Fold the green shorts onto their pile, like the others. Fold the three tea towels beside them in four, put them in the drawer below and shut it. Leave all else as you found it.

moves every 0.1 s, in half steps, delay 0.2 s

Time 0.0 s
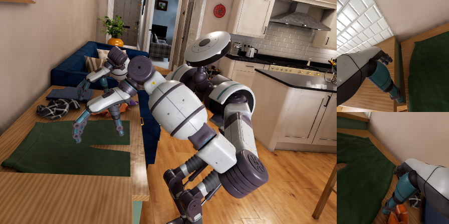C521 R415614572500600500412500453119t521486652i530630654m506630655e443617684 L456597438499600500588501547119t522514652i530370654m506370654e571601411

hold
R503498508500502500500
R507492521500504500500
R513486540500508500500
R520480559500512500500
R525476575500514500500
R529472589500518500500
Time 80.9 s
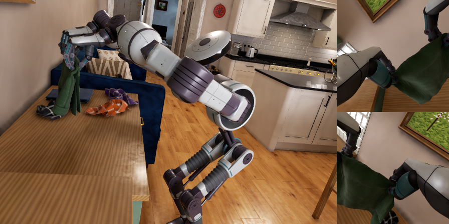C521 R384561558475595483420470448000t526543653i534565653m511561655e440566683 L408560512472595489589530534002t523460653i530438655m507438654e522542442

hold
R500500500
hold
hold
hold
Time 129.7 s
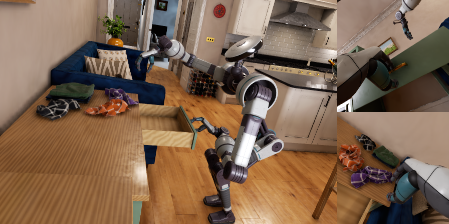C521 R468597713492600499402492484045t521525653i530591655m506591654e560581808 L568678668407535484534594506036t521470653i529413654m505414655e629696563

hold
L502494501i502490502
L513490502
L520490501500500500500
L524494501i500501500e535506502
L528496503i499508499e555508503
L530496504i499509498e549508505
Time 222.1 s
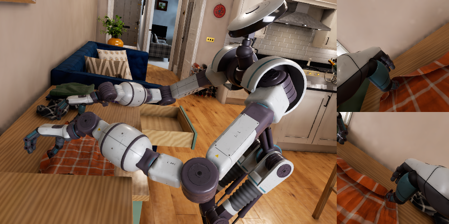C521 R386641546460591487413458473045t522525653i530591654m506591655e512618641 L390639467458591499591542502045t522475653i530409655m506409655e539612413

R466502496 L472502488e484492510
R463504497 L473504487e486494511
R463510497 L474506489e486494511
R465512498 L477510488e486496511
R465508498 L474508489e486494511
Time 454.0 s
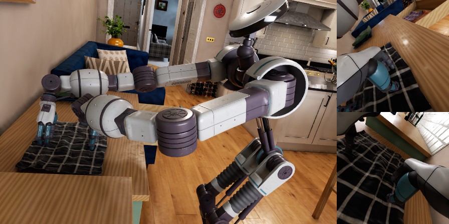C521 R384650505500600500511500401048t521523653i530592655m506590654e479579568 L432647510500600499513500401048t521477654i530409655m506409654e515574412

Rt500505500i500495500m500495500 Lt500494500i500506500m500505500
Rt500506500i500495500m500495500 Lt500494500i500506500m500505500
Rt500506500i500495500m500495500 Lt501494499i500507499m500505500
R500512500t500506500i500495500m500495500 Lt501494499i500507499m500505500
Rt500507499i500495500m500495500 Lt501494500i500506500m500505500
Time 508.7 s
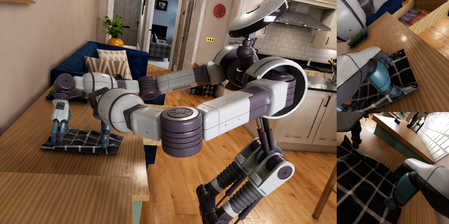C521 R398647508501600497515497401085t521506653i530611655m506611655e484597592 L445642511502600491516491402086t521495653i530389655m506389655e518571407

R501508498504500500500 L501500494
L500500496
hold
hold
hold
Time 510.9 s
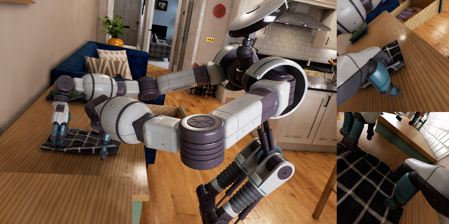C521 R398649508500600500515500401085t521506653i530611655m506611655e484597591 L449643488501600492517491402086t521495653i530389655m506389655e532569392

L505506467
L506508465
L506508465e519496485
L505506467e516494486
L504502466
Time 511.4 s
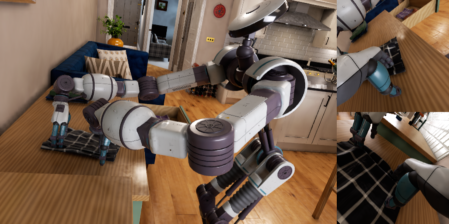C521 R398649509500600500515500401085t521506653i530611655m506611655e484597591 L451644479502600492517491402086t521495653i530389655m506389655e537570388

L505504469
L505500473
L504500479
L503500486
hold
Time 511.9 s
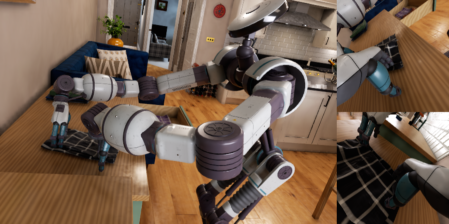C521 R398649508500600500515500401085t521506653i530611655m506611655e484597591 L452645470502600492517491402086t521495653i530389655m506389655e541569384

hold
L500500500m500500499
hold
R500498500t500502500m500498500 L500498500t500497500i500501500m500502500
R500482500t500506500i500496500m500495500 L497486496502496501500t500494500i500505500m500505500
R500464500 L496472494502492501500
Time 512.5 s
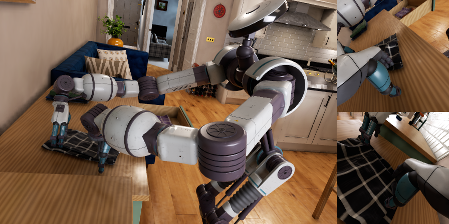C521 R398649509500600500515500401084t521506653i530611655m506610655e484597591 L452644470502600491517491402084t521494653i530390655m506390654e541569384

R500446500t500505500i500496500m500495500 L494456490504488502500t500495500i500505500m500505500
R502438501500502500500i500496500m500496500e492476516 L494448490505486503500i500501500m500501500e514476485
R504442506500512500500i500496500 L487450494505480503500t501488500i500507500m500504500e513474487
R504452513500526500500t500512500i500493500m500496500 L483456503504474502500t500499500i500502500m500502500
R505462525498532499500t500501500i500499500m500499500 L479464510502470501500t500493500i500505500m500503500
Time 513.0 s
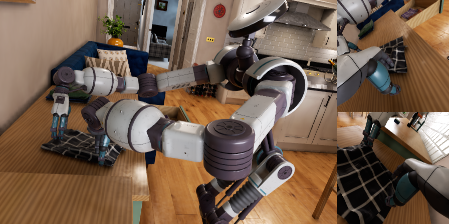C521 R398636509500600500511500401072t522512653i530605655m506604655e483593595 L450634468500600495528495404071t521486653i530396655m506395654e545565381

R505466534498534499500 L475466514502470501500t500504500i500499500m500501500
R509472540498534499500i500502500m500501500 L473468518504470502500
R512476542498534499500t500497500 L474474520504470502500i500498500
R513480545500532500500 L477480520502470501500e488482505
R514484543500532500500 L476484521501470503500t500501500e488480505
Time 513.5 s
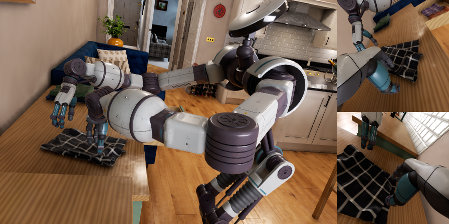C521 R400628518500600500480500402069t521513653i530603655m506603655e487596612 L444625472501600498553498415068t522486653i530398655m506397654e544561381

R516490539498534499500 L478488521501470503500
R517494533498534499500 L481494520503472504500
R520500528500532500500 L481498515501474503500
R520500523500532500500 L482500513500476500500
R522502522501532498500 L484500514500478500500
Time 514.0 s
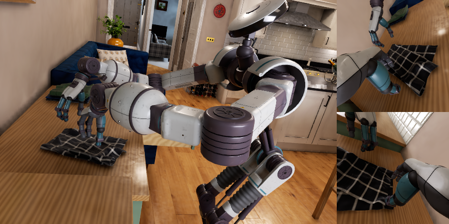C521 R405625528499600500449500414070t521513653i530603655m506603655e493599626 L438623477500600500575500434069t522487653i530397655m506397654e541558383

R524500523500534500500e520506539 L484500514499478502500
R529502523500534500500 L487500513499478502500
R531502522498534499500 L487500513500478500500
R531498522498532499500 L487500513500478500500e486494511
R533500519501532498500 L485500512499478502500
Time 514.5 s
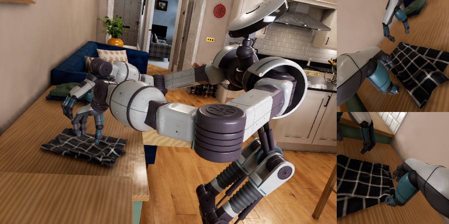C521 R411625533499600500427499432070t521513653i530603655m506603655e499602636 L434623480500600500586500449069t522487653i530397655m506397654e537558386

R533500519501534498500 L487500512499478502500
R536504518501534498500 L490502511500478500500
R535502515500530500500 L490500511500480500500
R530500511500524500500 L491500509499482502500
R523500507501518498500 L495500506497486501500
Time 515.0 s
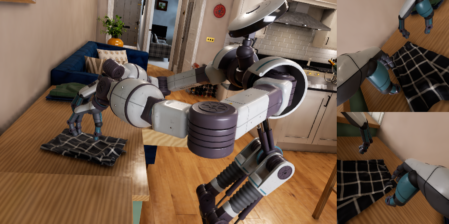C521 R420625538500600499410499457070t521513653i530603655m506603655e505605641 L431623483500600500594500467069t522487653i530397655m506397654e533558389

R516500504503514499500 L497500505498492499500
R508500502 L498500504500496500500
R504502502500502500500
R500500500
hold
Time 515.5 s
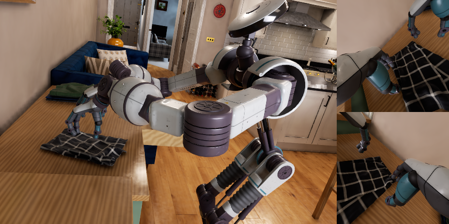C521 R424625539500600500406500466070t521513653i530603655m506603655e506607642 L430623485500600500597500474069t522487653i530397655m506397654e531559391

R500500500 Lt500498500i500502500m500502500
L506502501t500495500i500505500m500505500
R501502503 L513504505500502500500t500495500
R500504504 L521506506500504500500t500495500i500505500m500505500
R501504507 L528508507500506500500i500502500m500501500e508496493
R499504511 L533510510500506500500t500489499i500507499m500503499
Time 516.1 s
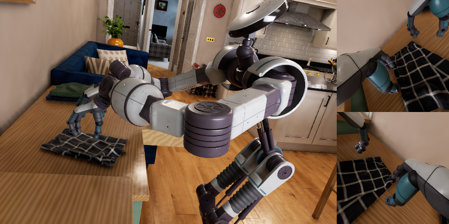C521 R424625540500600500406500466070t521513653i530603655m506603655e506607642 L433623485500600500596500472060t522482653i530402655m506402654e532559390

R500504513 L537510512501506498500t500499500i500501500m500501500
R501506516 L538514514501506498500
R500504518 L536514514500506500500
R500504522 L533516514500506500500
R499504524 L531516514500506500500
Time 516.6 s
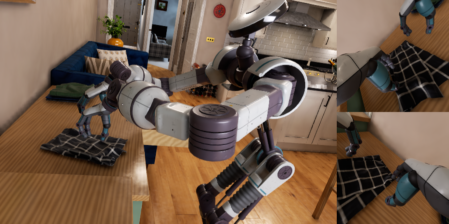C521 R424627543500600500406500466070t521513653i530603655m506603655e508607645 L441626488500600500595500467054t522479653i530405655m506404654e535560387

R501504525501500498500 L531518514501506498500t500501500
R501502525e508490520 L529518513501506498500
R501502525e509488522 L527518513500508500500
R502502528 L526518515500508500500
R503502535500496500500 L525520517e500504500
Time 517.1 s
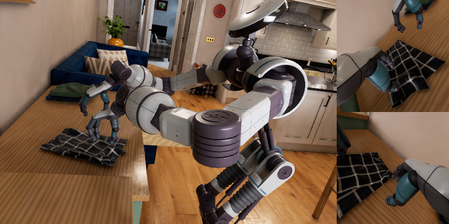C521 R424627549500600500406500466070t521513653i530603655m506603655e511605650 L449631492500600500593500462056t522480653i530404655m506404654e537563386

R503500542500494500500 L526522520500504500500
R504498545500492500500 L523522521500504500500
R503498544500490500500 L521524517500504500500
R501500530500492500500 L512528511
R502502514500494500500 L506530505501502498500
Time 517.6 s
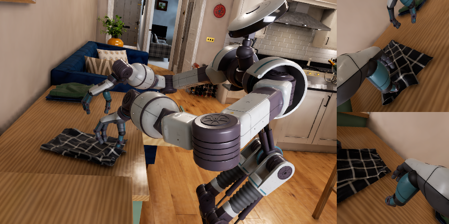C521 R425627560500600501408500461070t521513653i530603655m506603655e516602659 L456637497500600500591500458056t522480653i530404655m506404654e537566386

R501500503 L502530501
L501530498
L500526500
L500518500
L500510500
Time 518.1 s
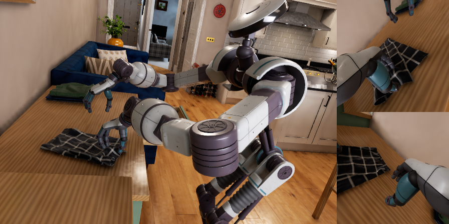C521 R425627562500600501409500458070t521513653i530603655m506603655e517602660 L457644497501600500590500457056t521480653i530404655m506404654e537570387

hold
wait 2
Lt500499500i500501500m500501500
Lt500495500i500505500m500504500
Lm500505500
Lt500495500i500505500m500505500
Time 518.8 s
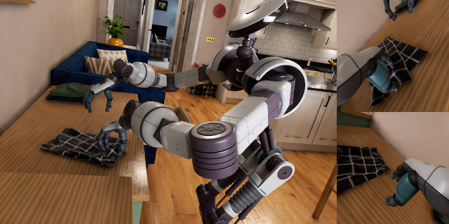C521 R425627562500600501409500458070t521513653i530603655m506603655e517602660 L457646498500600500590500457053t522479653i530406655m506405654e537571387

Lt500496500i500505500m500505500
Lt500496500i500505500m500504500
Lt500496500i500505500m500504500
Lt500496500i500505500m500504500
Lt500496500i500505500m500504500
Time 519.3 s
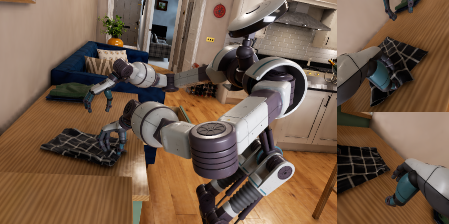C521 R425627562500600501409500458070t521513653i530603655m506603655e517602660 L457646498500600500590500457038t522472653i530415655m506413654e537571387

Lt500496500i500506500m500504500
Lt499496500i500506500m500504500
Lt499496500i500506500m500504500
Lt500495500i500506500m500505500
Lt500495500i500506500m500505500
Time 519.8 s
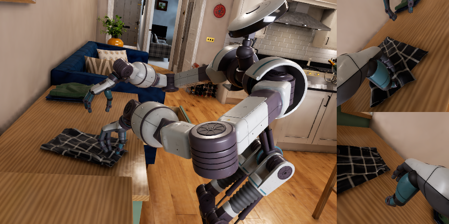C521 R425627562500600501409500458070t521513653i530603655m506603655e517602660 L457646498500600500590500457026t521467653i530423655m506419654e537571387

Lt500495500i500506500m500505500
Lt500495500i500506500m500505500
Lt500495500i500506500m500505500
Lt500495500i500507500m500505500
Lt500495500i500507499m500505500
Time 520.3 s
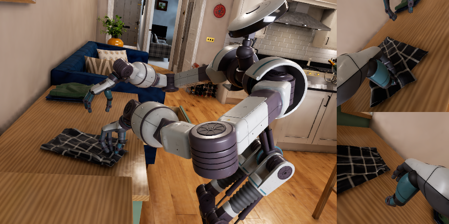C521 R425627562500600501409500458070t521513653i530603655m506603655e517602660 L457646498500600500590500457010t522459653i530431655m506426654e537571387

Lt500495500i500507499m500505500
Lt500495500m500505500
Lt500495500m500505500
Lt500494500m500505500
Lt500493500m500505500
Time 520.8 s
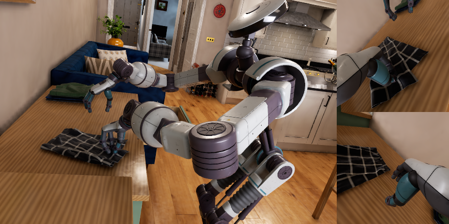C521 R425627562500600501409500458070t521513653i530603655m506603655e517602660 L457646498500600500590500457000t522454654i530438655m506434655e537571387

Lt500492499m500505499
Lt501486495i499509497m500504498
Lt503473489i499519492m500507496
Lt505462481i498528487m501511493
Lt505462481
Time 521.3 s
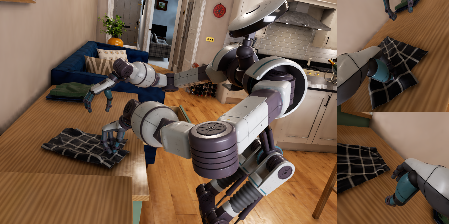C521 R425627562500600501409500458070t521513653i530603655m506603655e517602660 L457646498500600500590500457000t521447653i534439655m506440653e537571387

Lt506466483
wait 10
L499498502
L500494504500498500500
L500488509499496502500e493492505
L498486513499494502500
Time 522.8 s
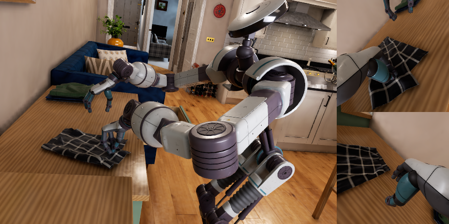C521 R425627562500600501409500458070t521513653i530603655m506603655e517602660 L457645498500600500590500457000t519445652i531439655m506440653e537571388

L499482515500494500500
L501484516500494500500
L499482515500494500500t502504501i499497500m500496501
L500484513500494500500
L499488511500496500500m499496501
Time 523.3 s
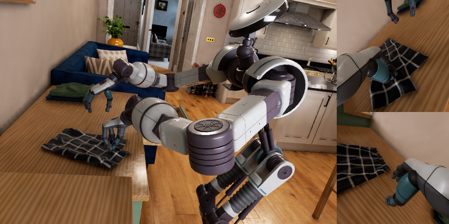C521 R425627562500600501409500458070t521513653i530603655m506603655e518601660 L457641501500600500592500462000t519445652i531439655m506439653e534570390

L499492506500496500500t502492497i499507497m500501499
Lt502490496i500509497m500502499
Lt502494498i500506498m500501500
L500500500t501500499i500502499m499500500
Lt501502500i499500500m499499501
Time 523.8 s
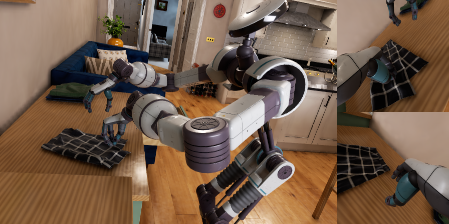C521 R425627562500600501409500458070t521513653i530603655m506603655e518601660 L457639503500600500594500465000t519445652i531435655m505436654e533569391

Li500500499
L500500500500502500500t501502500i500499500m499497501
L501498498500506500500t501512501i501490501m499489501
L504496497500512500500t501525501i502478502m498479501
L505496494500520500500t501528501i500478501m501478501
L506496492500524500500i499481499m502483499e513480484
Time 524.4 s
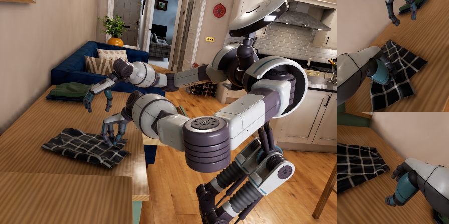C521 R425627562500600500409500458070t521513653i530603655m506603655e518601660 L457639503500600500593500462003t520453652i532430655m504430655e534569390

L507494490500528500500t500509500i498491499m502490499e513476484
L508492493500532500500t500502500e512476486
L510494494501534498500m500498500e512478486
L511496492501534498500e507476490
L509498491501534498500
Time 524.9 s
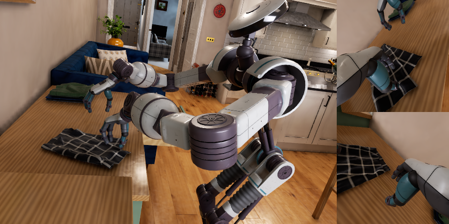C521 R425627562500600500409500458070t521513653i530603655m506603655e518601660 L459637501499600499580500440049t520477653i531408655m505408655e537563387

L508496493500534500500t501499500i499501499m501501500
L509496496500534500500
L510498494501534498500
L510498494503534499500
L510500494501534498500
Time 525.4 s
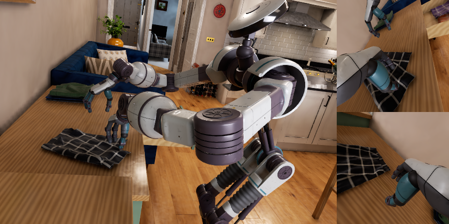C521 R425627562500600500409500458070t521513653i530603655m506603655e518601660 L461636499499600499558500419047t521476653i530409654m506408655e538559385

L510500494500532500500e496498503
L509500496500532500500e496500504
L511500496500534500500e495506506
L513502497501534498500e491510509
L513504496501534498500
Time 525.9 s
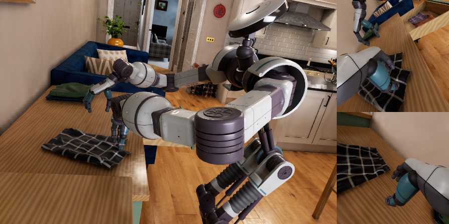C521 R425627562500600500409500458070t521513653i530603655m506603655e518601660 L464636498499600500528500404047t521476653i529409654m506408655e538560385

L513502496500534500500
L514502498500534500500
L514506498498534499500
L513508497498532499500
L511506496501532498500
